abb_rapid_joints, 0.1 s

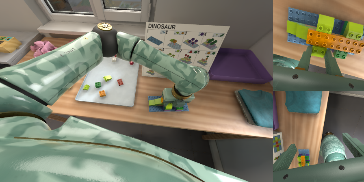R joints 164 77 -126 96 -137 150 -166, 417 -488 356, 0 0 -100, -85 -53 0, 110. L joints 97 -3 -100 96 112 -98 -32, 385 -87 74, 0 1 -100, 31 -95 0, 31. Torso joints 231. Base. Camera 176 20 507, 46 15 -87, 31 -95 0
T_ROB_R: MoveAbsJ [164.4,76.9,-125.7,95.8,-136.5,149.6,-165.9], vmax, fine, tool0;
T_ROB_R: g_MoveTo 110.0;
T_ROB_L: MoveAbsJ [96.7,-3.0,-100.2,96.3,112.4,-97.5,-31.7], vmax, fine, tool0;
T_ROB_L: g_MoveTo 30.5;
Set_torso [231.4];
Set_base [0.0,0.0,0.0];

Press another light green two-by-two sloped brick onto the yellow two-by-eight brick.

T_ROB_L: MoveAbsJ [96.1,-3.1,-100.5,96.0,111.6,-97.2,-32.0], vmax, fine, tool0;
T_ROB_L: g_MoveTo 0.0;
